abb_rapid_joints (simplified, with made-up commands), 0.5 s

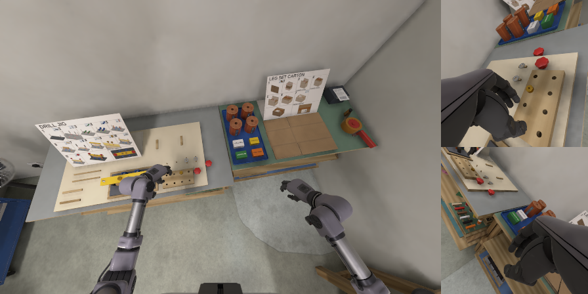R joints -34 40 129 41 -52 -13, 310 -319 188, 0 0 -100, 82 57 0, 22, tips 15 29 124, 22 66 126, 5 65 125, -11 40 66, -27 38 60. L joints -11 17 104 33 -61 -30, 403 305 104, -2 1 -100, -86 50 2, 34, tips 15 -23 125, 23 -71 126, 5 -71 125, -11 -40 66, -27 -38 59. Torso joints 638. Base. Head 0 66. Camera 220 0 928, 41 0 -91, 0 -100 0
T_ROB_R: MoveAbsJ [-33.6,40.5,129.4,40.6,-52.4,-13.5], v10, fine, tool0;
T_ROB_R: g_MoveTo 21.8;
T_ROB_R: Set_thumb [14.9,28.7,124.1];
T_ROB_R: Set_index [22.1,65.9,125.5];
T_ROB_R: Set_middle [5.0,65.1,125.3];
T_ROB_R: Set_ring [-11.3,40.3,66.1];
T_ROB_R: Set_little [-27.1,37.7,59.5];
T_ROB_L: MoveAbsJ [-10.6,16.7,104.5,33.5,-61.3,-30.1], v10, fine, tool0;
T_ROB_L: g_MoveTo 33.7;
T_ROB_L: Set_thumb [15.0,-22.6,124.5];
T_ROB_L: Set_index [22.7,-71.3,125.7];
T_ROB_L: Set_middle [5.0,-71.1,125.3];
T_ROB_L: Set_ring [-11.3,-40.2,65.6];
T_ROB_L: Set_little [-27.1,-37.7,59.2];
Set_torso [637.6];
Set_base [0.0,0.0,0.0];
Set_head [0.0,65.8];

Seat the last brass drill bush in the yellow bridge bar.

T_ROB_R: MoveAbsJ [-33.6,40.5,129.3,40.8,-52.3,-13.6], v10, fine, tool0;
T_ROB_R: g_MoveTo 21.4;
T_ROB_R: Set_thumb [15.0,29.4,124.1];
T_ROB_R: Set_index [22.6,66.7,125.3];
T_ROB_R: Set_middle [5.0,65.0,125.1];
T_ROB_R: Set_ring [-11.4,40.3,65.8];
T_ROB_R: Set_little [-27.3,37.5,58.9];
T_ROB_L: MoveAbsJ [-3.6,4.2,96.6,24.2,-61.2,-34.5], v200, fine, tool0;
T_ROB_L: g_MoveTo 34.0;
T_ROB_L: Set_thumb [15.1,-22.7,124.5];
T_ROB_L: Set_index [22.4,-71.2,125.7];
T_ROB_L: Set_middle [5.0,-71.0,125.3];
T_ROB_L: Set_ring [-11.5,-40.2,65.7];
T_ROB_L: Set_little [-27.4,-37.7,58.8];
